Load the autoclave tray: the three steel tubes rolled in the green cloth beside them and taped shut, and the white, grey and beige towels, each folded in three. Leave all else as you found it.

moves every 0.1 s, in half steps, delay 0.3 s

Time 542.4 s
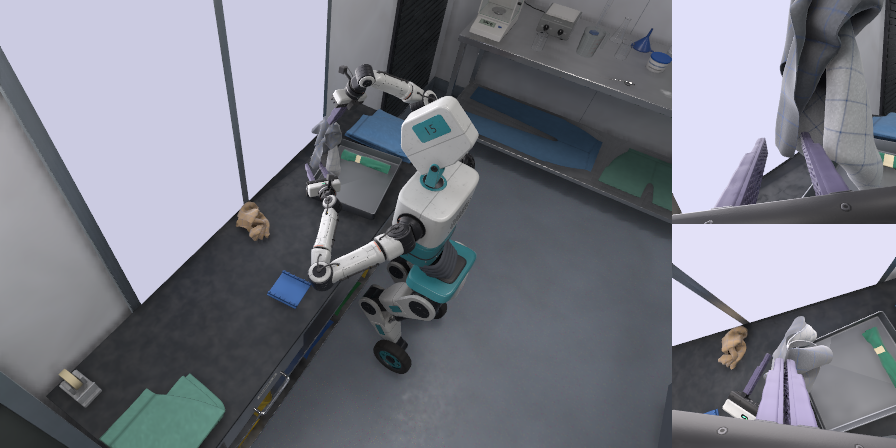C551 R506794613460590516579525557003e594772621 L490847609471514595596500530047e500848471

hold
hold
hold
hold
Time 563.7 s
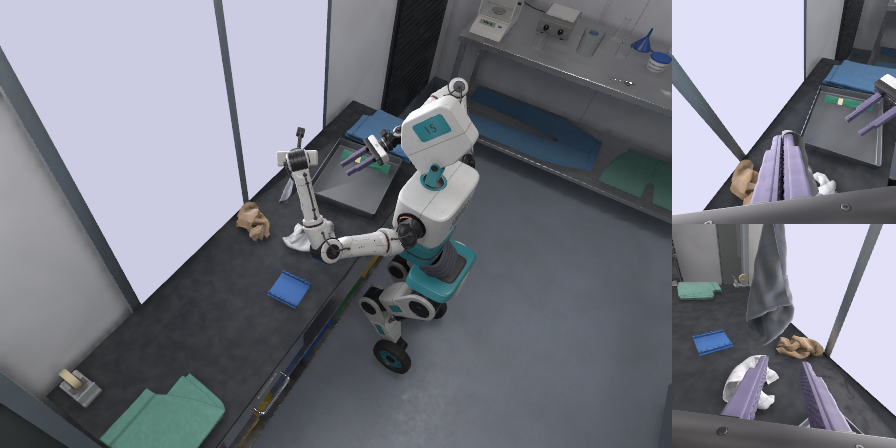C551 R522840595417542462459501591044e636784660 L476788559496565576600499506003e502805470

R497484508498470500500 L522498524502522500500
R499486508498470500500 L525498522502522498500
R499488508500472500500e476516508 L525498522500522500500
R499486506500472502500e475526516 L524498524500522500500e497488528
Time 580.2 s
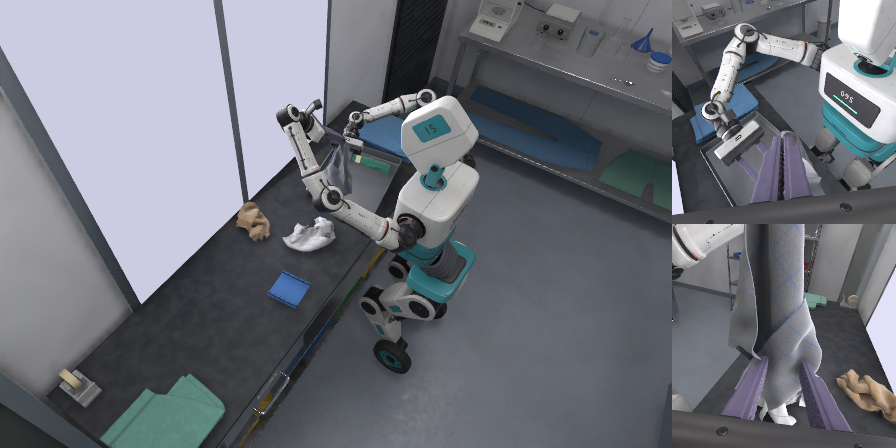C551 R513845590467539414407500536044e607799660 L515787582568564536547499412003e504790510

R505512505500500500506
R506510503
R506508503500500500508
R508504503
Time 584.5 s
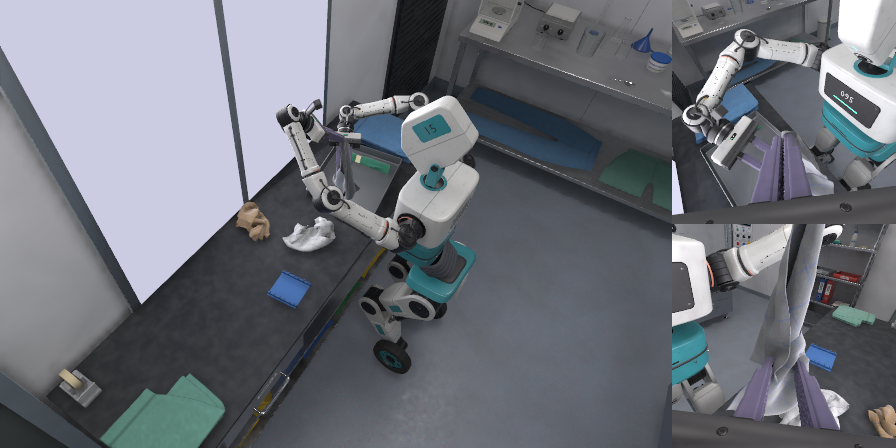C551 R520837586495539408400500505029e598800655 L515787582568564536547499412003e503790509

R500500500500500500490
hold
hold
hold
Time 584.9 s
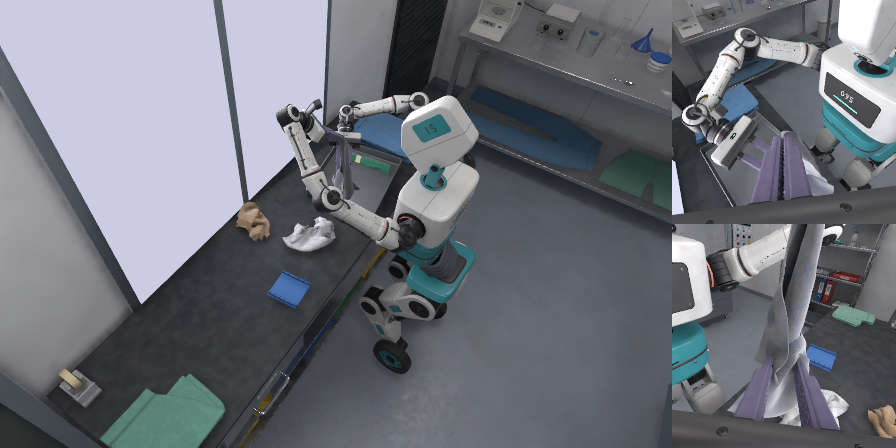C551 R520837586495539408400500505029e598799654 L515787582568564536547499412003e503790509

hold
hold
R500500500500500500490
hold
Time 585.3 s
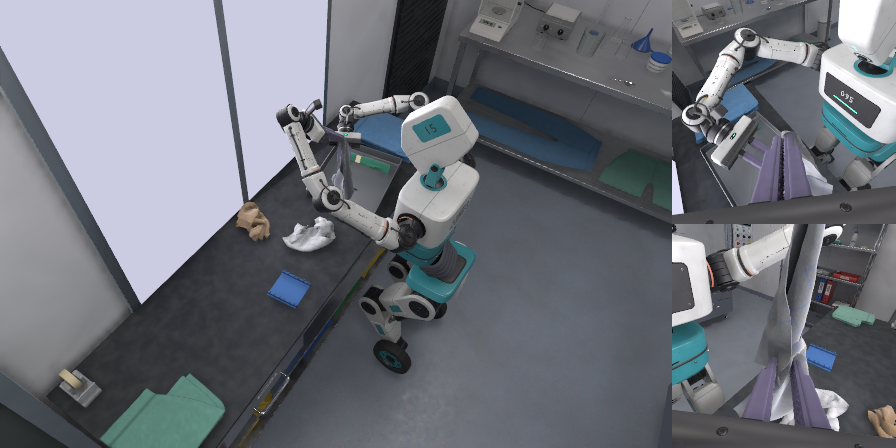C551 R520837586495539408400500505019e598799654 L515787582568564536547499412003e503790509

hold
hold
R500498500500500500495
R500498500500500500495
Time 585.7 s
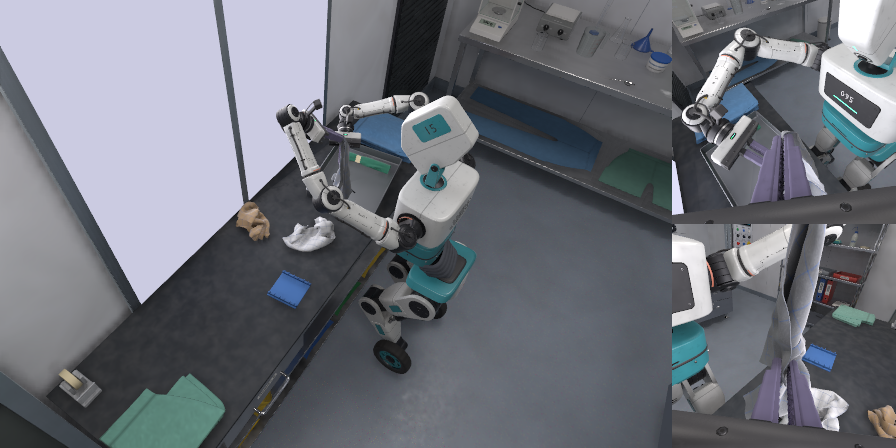C551 R520837586495539408400500505009e598799654 L515787582568564536547499412003e503790509

hold
hold
hold
R500500498500500500490
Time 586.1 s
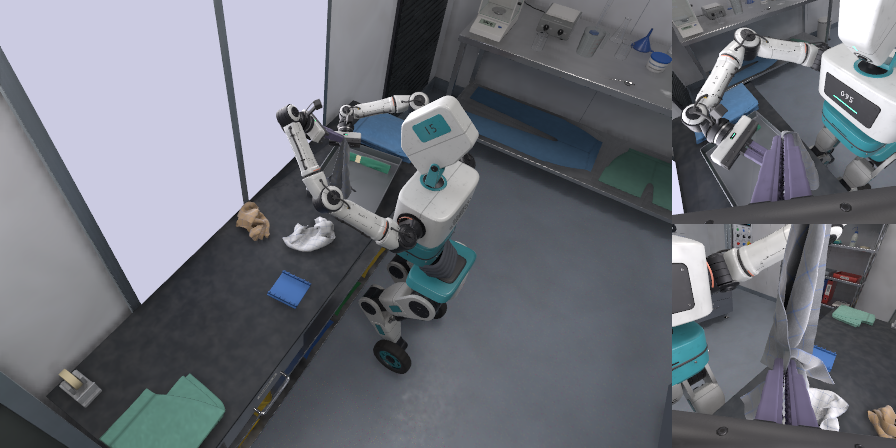C551 R520837586495539408400500505004e598799654 L515787582568564536547499412003e503790509

hold
R500500500
hold
hold
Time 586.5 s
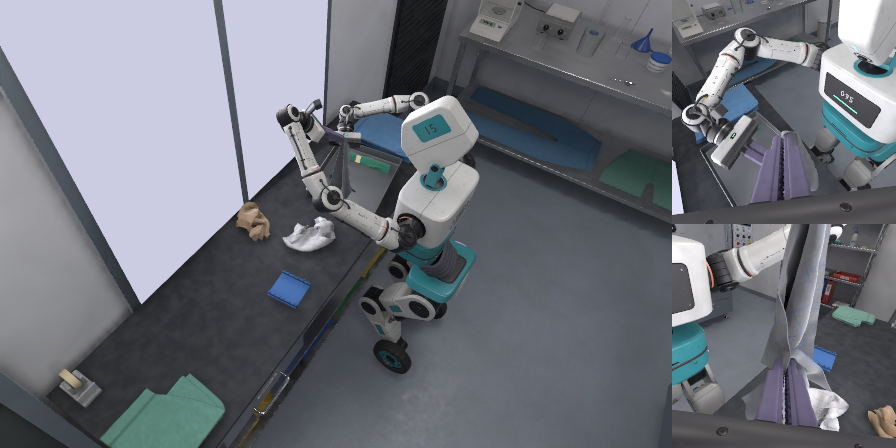C551 R520837586495539408400500505004e598799654 L515787582568564536547499412003e503790509

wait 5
R500500500500500500514
R500500500500500500508
hold
hold
hold
R500500500500500500497
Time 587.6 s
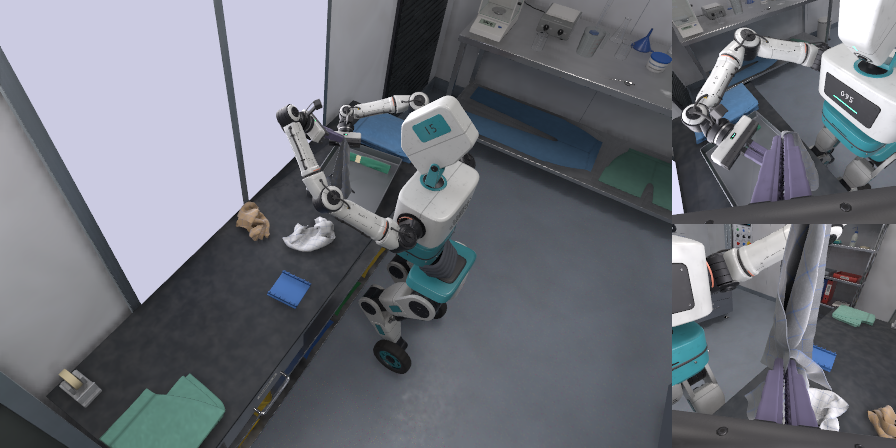C551 R520837586495539408400500505004e598799654 L515787582568564536547499412003e503790509

hold
R500500500500500500503
R500500500500500500515
hold
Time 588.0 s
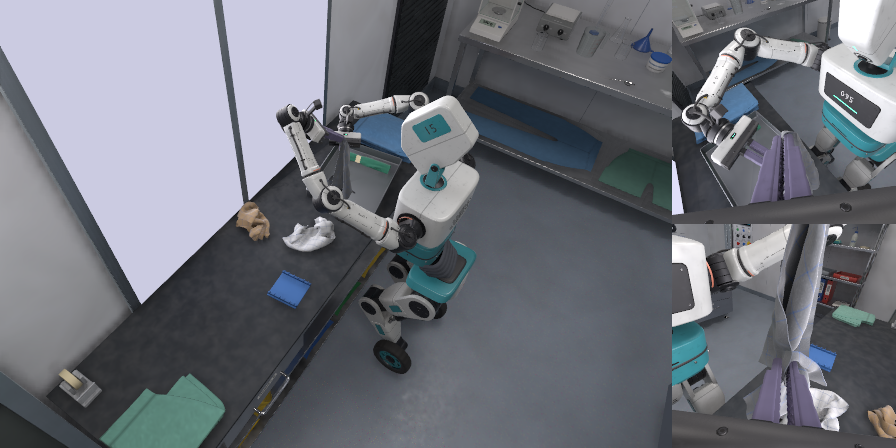C551 R520837586495539408400500505008e598799654 L515787582568564536547499412003e503790509

hold
hold
hold
hold
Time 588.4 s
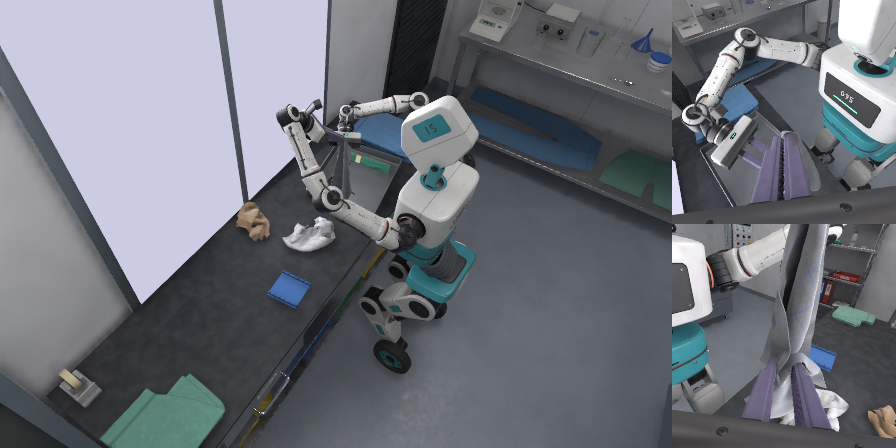C551 R520837586495539408400500505023e598799654 L515787582568564536547499412003e503790509

hold
hold
hold
hold
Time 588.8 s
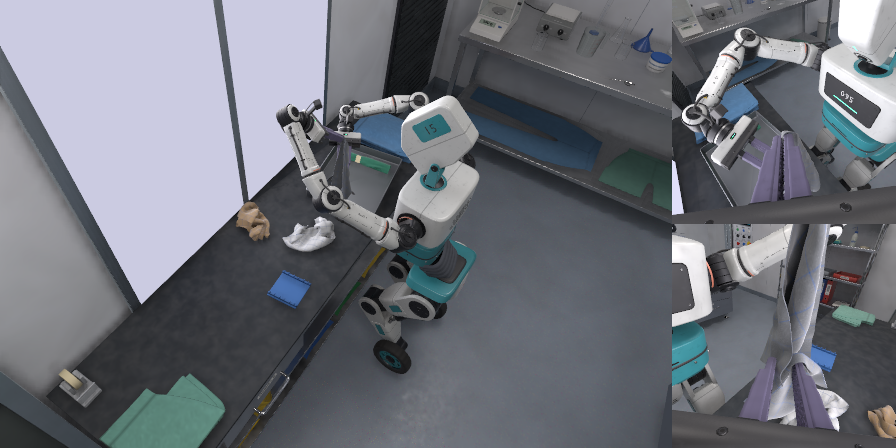C551 R520837586495539408400500505023e598799654 L515787582568564536547499412003e503790509

hold
hold
hold
hold
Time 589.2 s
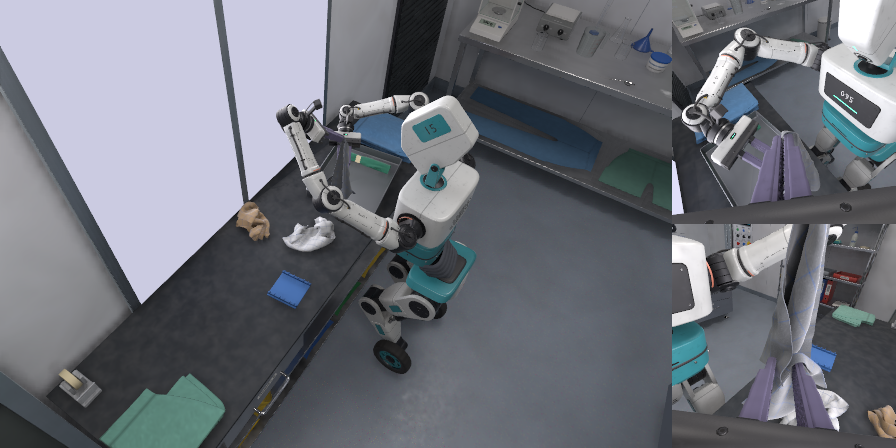C551 R520837586495539408400500505023e598799654 L515787582568564536547499412003e503790509

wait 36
R500500500500500500511
hold
hold
hold
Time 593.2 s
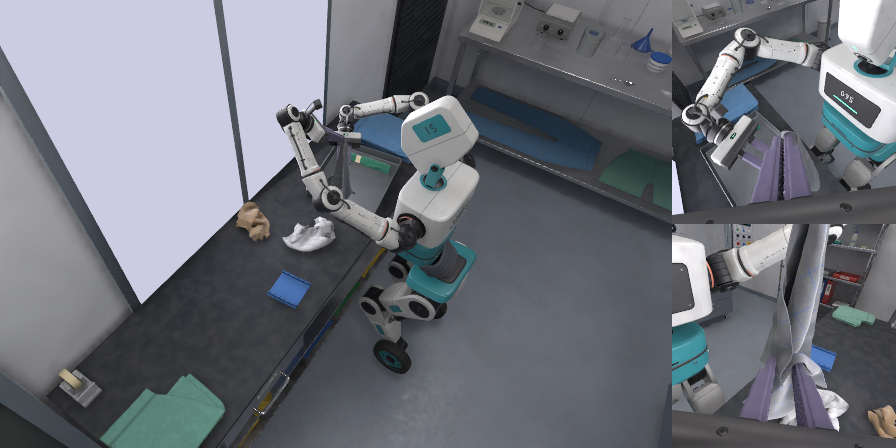C551 R520837586495539408400500505023e598799654 L515787582568564536547499412003e503790509

hold
hold
hold
R500500500498500500497
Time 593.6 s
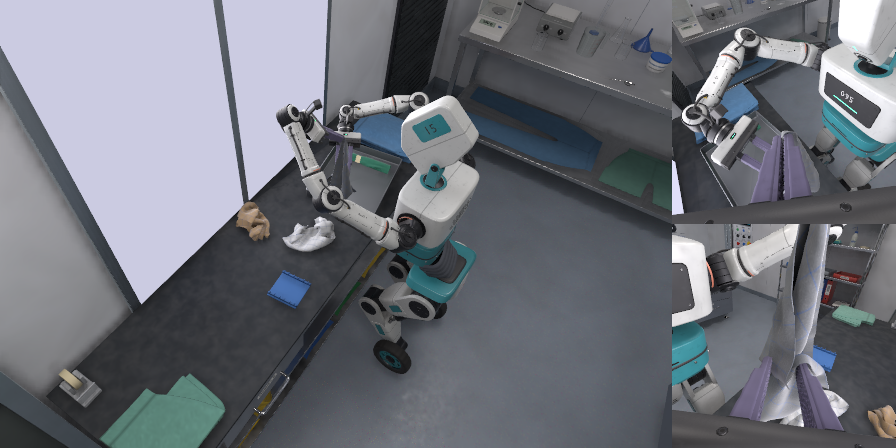C551 R520837586495539408400500505034e598799654 L515787582568564536547499412003e503790509

R500498500494500499509
R500496500490500500500
R500496500484500501500
R500494500477500502500
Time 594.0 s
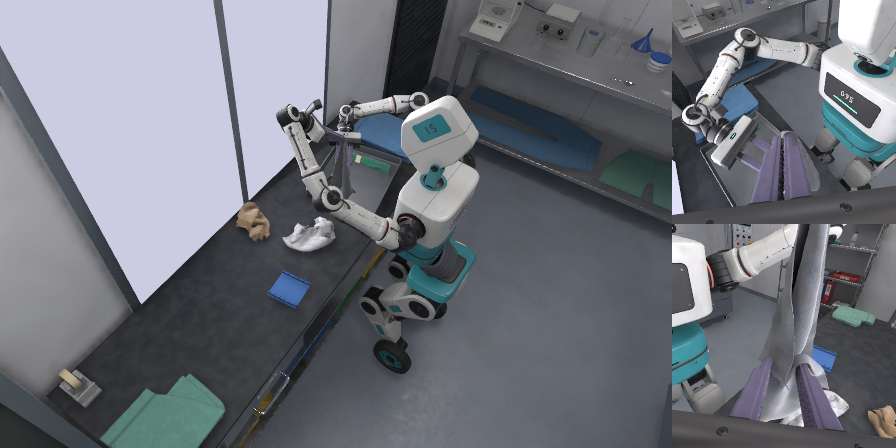C551 R520837586495539408400500505034e598799654 L515787582568564536547499412003e503790509

R498492502475500502497
R500492502473500502500
R500492500469500503508
R502492502469502503500
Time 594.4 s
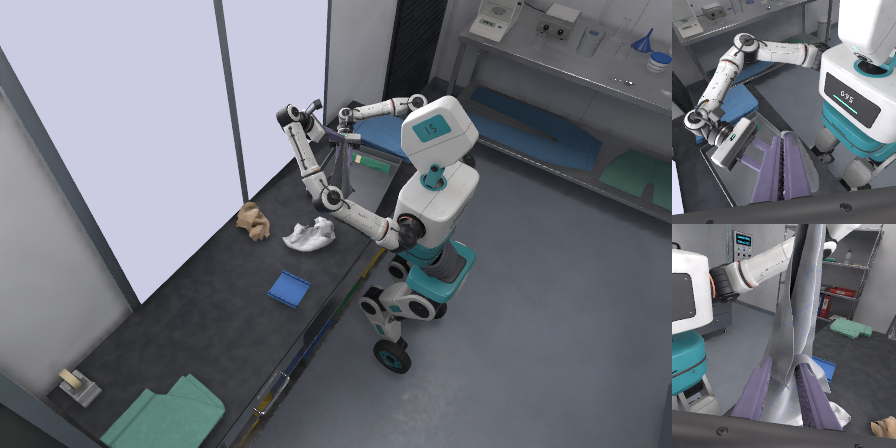C551 R520836586495528404400500505033e598805657 L515787582568564536547499412003e503790509

R499492504471502501500
R500492502473500502500
R500492502477500502500 L500500500
R502494500484500501497
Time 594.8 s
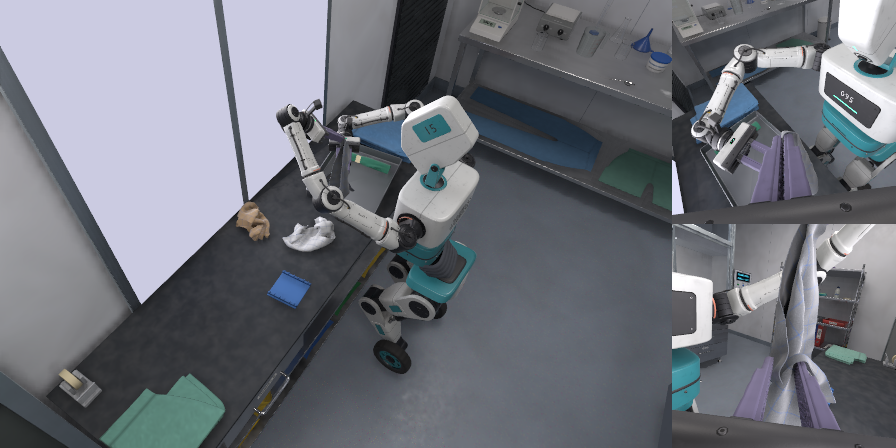C551 R520834586495506400400500505030e597814660 L515787582568564536547499412003e503790509

R502496500487500502509
R500498500492500501500
hold
hold
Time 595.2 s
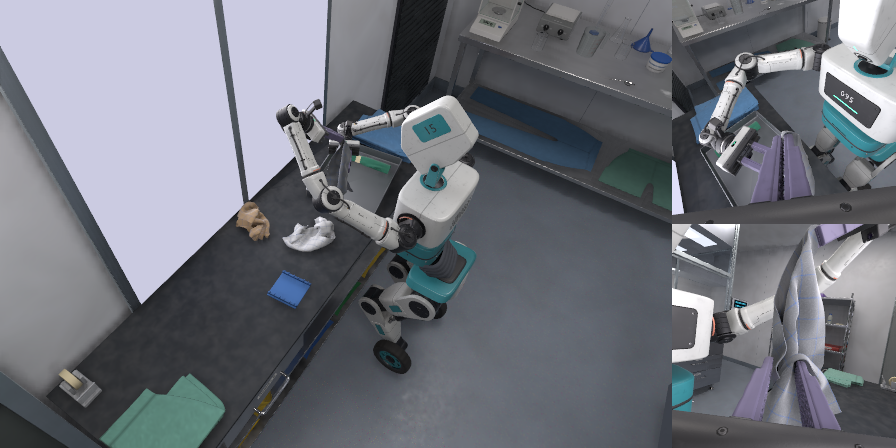C551 R520832587494490401400500506031e597822661 L515787582568564536547499412003e503790509

hold
hold
hold
hold
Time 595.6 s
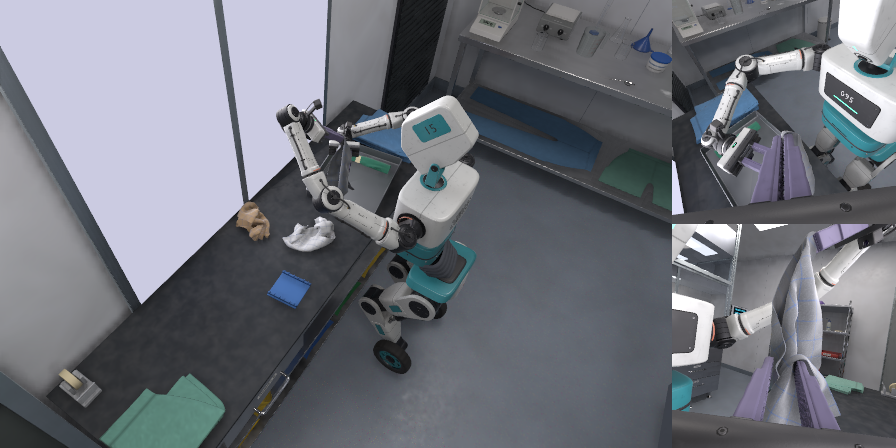C551 R520832587494486401400500506030e597824661 L515786582568564536547499412003e503790509

hold
hold
hold
hold
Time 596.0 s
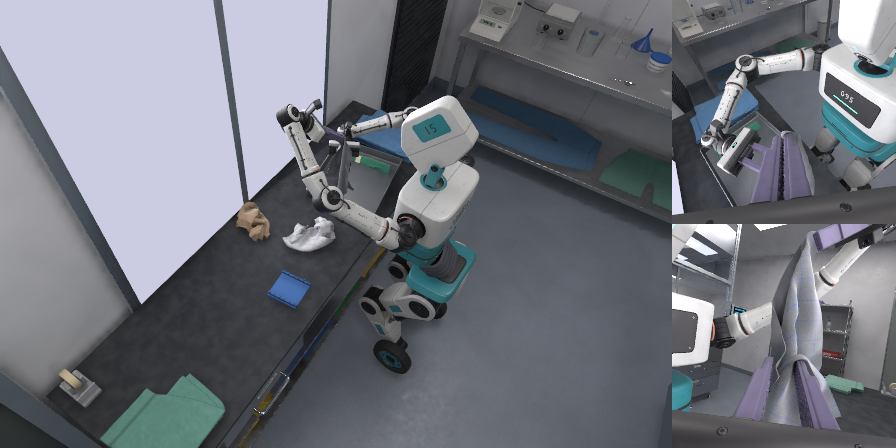C551 R520832587494486401400500506030e597824661 L515786582568564536547499412003e503790509

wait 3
R500504500504500499500
R500508500510502500503
R500512498514502498500
R502514498514504498505
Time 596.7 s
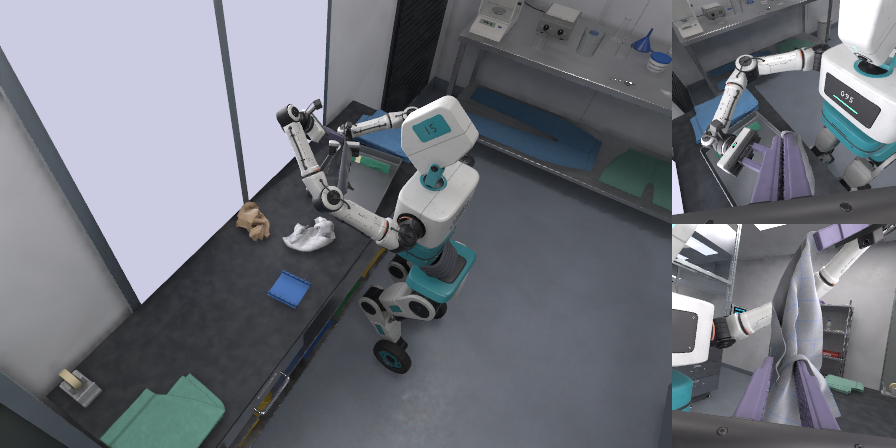C551 R520832587494486401400500506030e597824661 L515787582568564536547499412003e503790509

R500516498516504499500
R500516498519504497507
R500518498521504497500e509460497
R502516498521504497500e511462498
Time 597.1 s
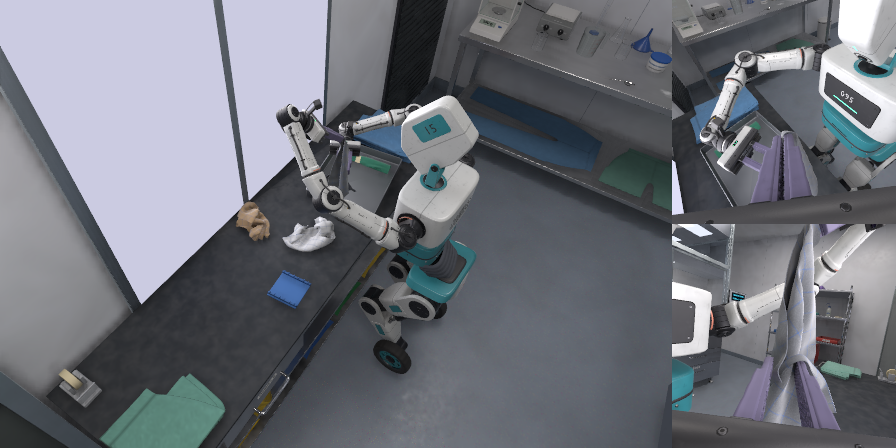C551 R521835586492497400400501508033e598820662 L515787582568564536547499412003e503790509

R502516498521504497500
R500518500521504497503
R500516500519504497500
R502516498517504497500
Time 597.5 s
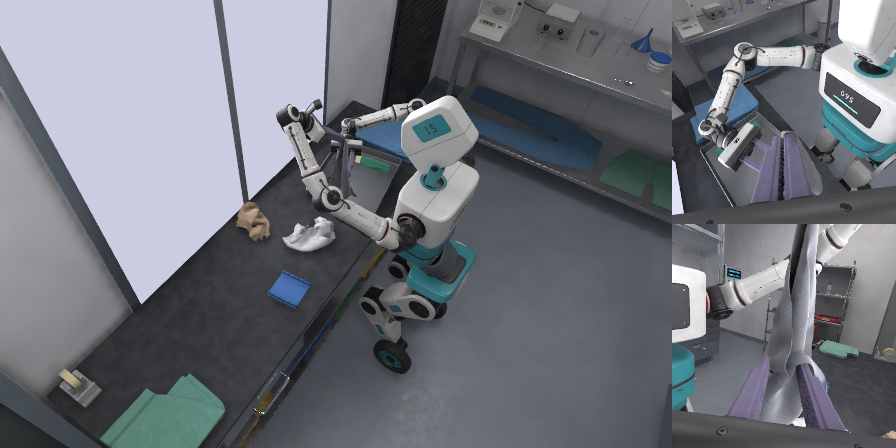C551 R521839586489512401401501511037e600813661 L515787582568564536547499412003e503790509

R500514500514504498500
R500510500512502500504
R500508500508502499500
R502504500506502499500
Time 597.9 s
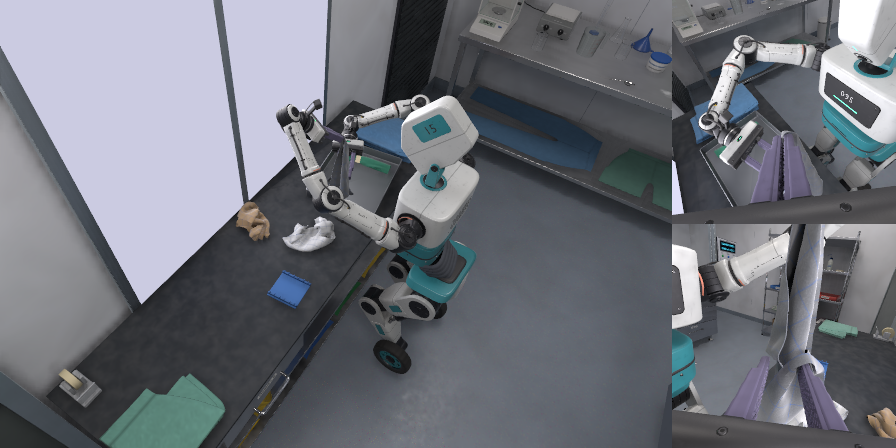C551 R521842586486525404401501514040e602808661 L515786582568564536547499412003e504790510

hold
R500500500
hold
hold
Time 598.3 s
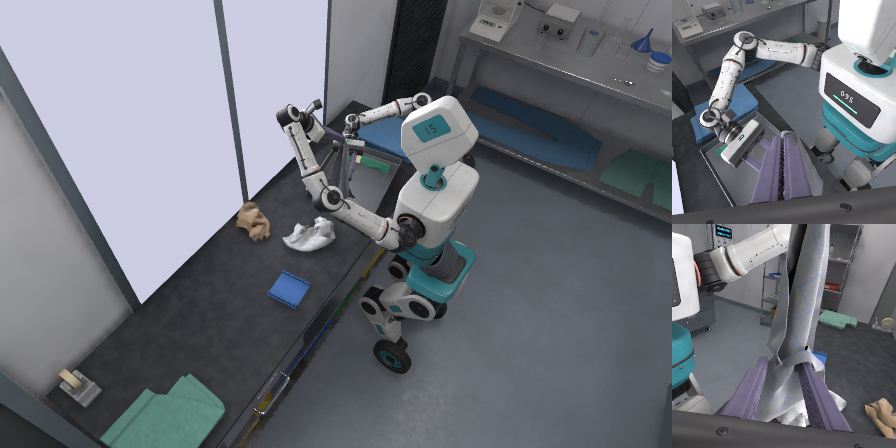C551 R521844586485531406401500516044e603805660 L515787582568564536547499412003e504790510

hold
hold
hold
hold
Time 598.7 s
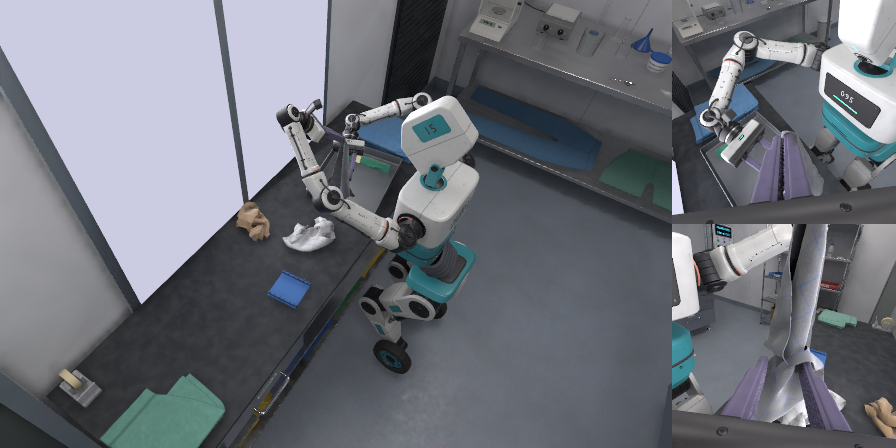C551 R521844586485531406401500516044e603804660 L515787582568564536547499412003e504790510

hold
hold
hold
hold
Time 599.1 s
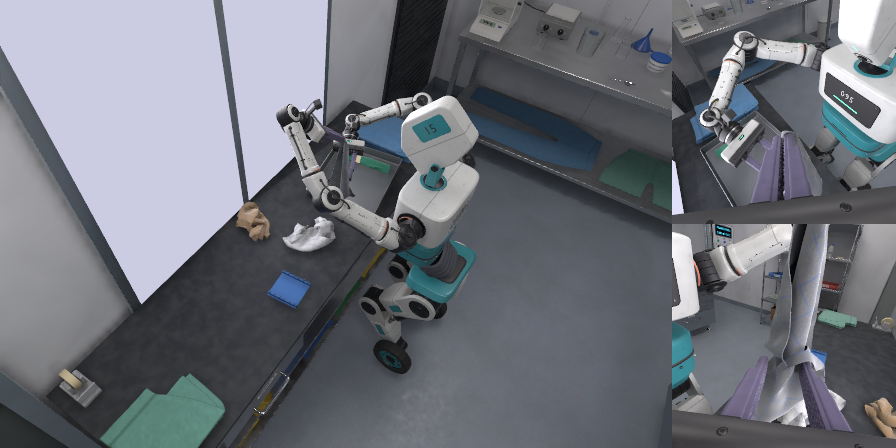C551 R521844586485531406401500516044e603804660 L515787582568564536547499412003e504790510

R500500500500500500489
hold
hold
hold
R500500500500500500490
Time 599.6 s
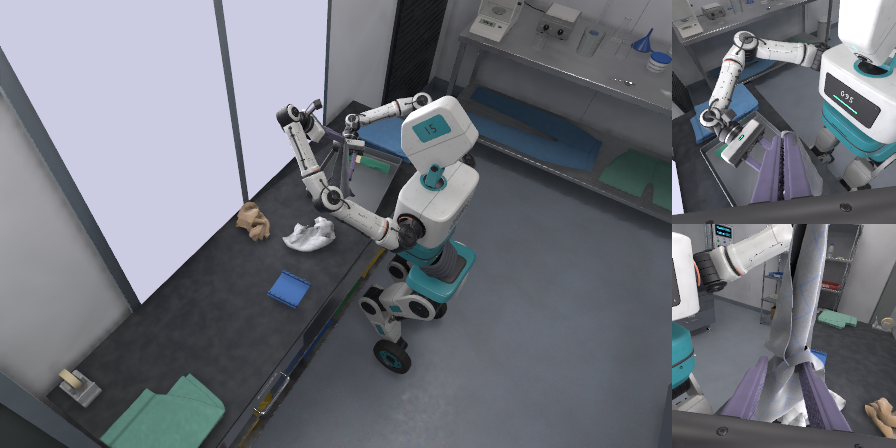C551 R521844586485531406401500516044e603804660 L515787582568564536547499412003e504790510

hold
R500500500500500500497
hold
R500500500500500500490
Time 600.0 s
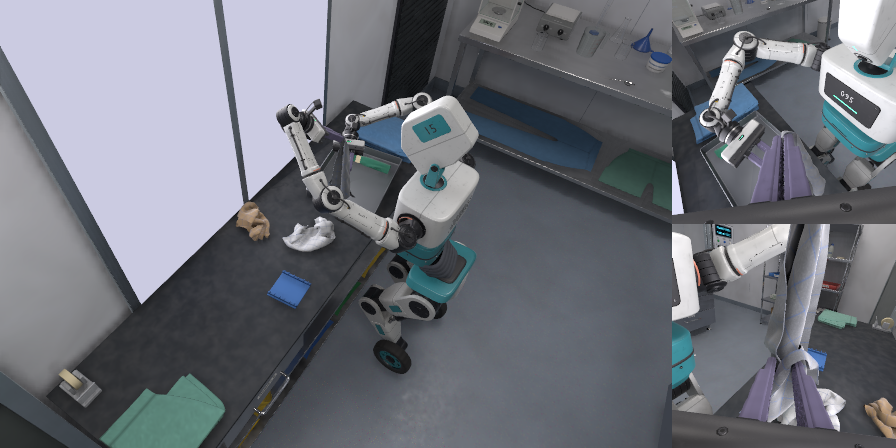C551 R521844586485531406401500516023e603804660 L515787582568564536547499412003e504790510

hold
R500500500500500500495
R500500500500500500495
hold
